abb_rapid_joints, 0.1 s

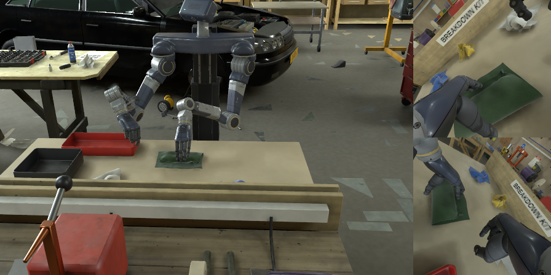R joints 53 42 -36 92 58 -98 -41, 493 -299 927, 0 1 -100, 70 71 1, 11, tips 15 28 124, 15 65 125, 7 43 74, -10 40 66, -21 40 59. L joints -37 26 -15 90 -22 -89 46, 450 -90 847, 3 0 -100, -100 3 -3, 96, tips 15 12 123, 21 -102 126, 4 -106 126, -13 -106 122, -28 -104 102. Torso joints 564. Base. Camera 2168 138 1744, -90 -5 -43, -5 100 -1
T_ROB_R: MoveAbsJ [53.3,42.2,-36.5,92.0,58.0,-98.3,-41.3], vmax, fine, tool0;
T_ROB_R: g_MoveTo 11.0;
T_ROB_R: Set_thumb [15.3,28.5,124.5];
T_ROB_R: Set_index [15.1,65.4,125.2];
T_ROB_R: Set_middle [6.6,43.5,74.0];
T_ROB_R: Set_ring [-9.9,40.0,65.8];
T_ROB_R: Set_little [-21.2,39.5,59.0];
T_ROB_L: MoveAbsJ [-37.4,26.5,-14.8,89.5,-22.4,-89.0,45.7], vmax, fine, tool0;
T_ROB_L: g_MoveTo 96.0;
T_ROB_L: Set_thumb [14.8,12.0,122.7];
T_ROB_L: Set_index [21.1,-101.6,125.5];
T_ROB_L: Set_middle [3.9,-106.4,125.7];
T_ROB_L: Set_ring [-12.8,-106.4,121.5];
T_ROB_L: Set_little [-28.5,-104.2,102.4];
Set_torso [563.7];
Set_base [0.0,0.0,0.0];

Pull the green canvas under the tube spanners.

T_ROB_R: g_MoveTo 11.2;
T_ROB_R: Set_thumb [15.4,28.6,124.5];
T_ROB_R: Set_index [14.9,65.1,125.1];
T_ROB_R: Set_middle [6.6,43.7,73.6];
T_ROB_R: Set_ring [-9.9,39.9,65.8];
T_ROB_R: Set_little [-21.6,39.6,58.3];
T_ROB_L: MoveAbsJ [-37.4,25.3,-15.1,89.5,-23.3,-87.2,46.6], vmax, fine, tool0;
T_ROB_L: Set_thumb [14.8,12.1,122.7];
T_ROB_L: Set_index [21.4,-105.4,123.6];
T_ROB_L: Set_middle [4.0,-106.2,125.4];
T_ROB_L: Set_ring [-12.9,-106.6,121.5];
T_ROB_L: Set_little [-28.2,-104.2,102.5];
Set_base [0.0,0.2,0.0];
